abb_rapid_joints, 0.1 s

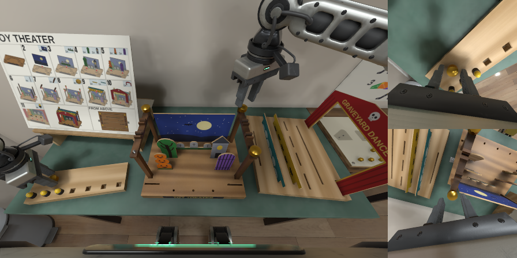R joints 91 39 -82 103 -87 98 -147, 438 -150 252, 0 0 -100, -50 87 0, 38. L joints 88 96 -121 106 -100 59 -36, 281 484 44, 0 0 -100, -76 -65 0, 40. Torso joints 420. Base. Head 0 52. Camera 115 0 526, 61 0 -79, 0 -100 0
T_ROB_R: MoveAbsJ [90.8,39.3,-82.1,102.5,-87.5,98.3,-146.6], vmax, fine, tool0;
T_ROB_R: g_MoveTo 37.9;
T_ROB_L: MoveAbsJ [88.4,95.7,-120.8,106.0,-99.6,58.9,-36.3], vmax, fine, tool0;
T_ROB_L: g_MoveTo 39.8;
Set_torso [420.3];
Set_base [0.0,0.0,0.0];
Set_head [0.1,52.1];

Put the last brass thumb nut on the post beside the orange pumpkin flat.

T_ROB_L: MoveAbsJ [87.8,95.1,-121.3,105.5,-99.7,57.7,-36.0], vmax, fine, tool0;
Set_base [0.0,0.1,0.0];
Set_head [0.0,52.0];
